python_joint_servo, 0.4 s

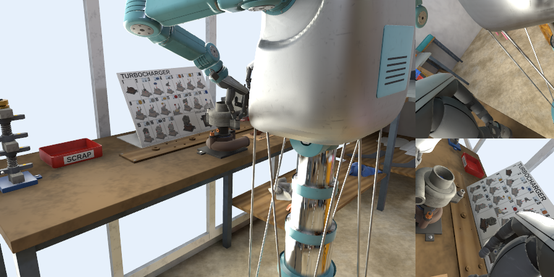R joints 22 52 -27 124 60 -70 -2, 398 -215 202, 0 0 -100, 70 72 0, 17, tips 15 25 124, 16 69 126, 6 44 74. L joints 84 23 -113 105 104 -37 -48, 306 -3 143, 0 0 -100, 43 90 0, 0, tips 17 -37 123, 16 -59 125, 7 -45 63. Torso joints 455. Base. Camera -438 827 406, 70 -65 -30, -68 -73 0
right.servo_j([0.387, 0.914, -0.470, 2.157, 1.040, -1.220, -0.028])
right.gripper.move(0.017)
right.move_thumb(0.015, 0.025, 0.124)
right.move_index(0.016, 0.069, 0.126)
right.move_middle(0.006, 0.044, 0.074)
left.servo_j([1.470, 0.410, -1.973, 1.827, 1.823, -0.648, -0.845])
left.gripper.move(0.000)
left.move_thumb(0.017, -0.037, 0.123)
left.move_index(0.016, -0.059, 0.125)
left.move_middle(0.007, -0.045, 0.063)
torso.move(0.455)
base.move(0.000, 0.000, 0.000)

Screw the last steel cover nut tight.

right.move_thumb(0.015, 0.024, 0.124)
right.move_middle(0.006, 0.044, 0.075)
left.servo_j([1.540, 0.428, -2.079, 1.945, 1.492, -0.472, -0.308])
left.gripper.move(0.003)
left.move_thumb(0.017, -0.035, 0.124)
left.move_index(0.015, -0.062, 0.126)
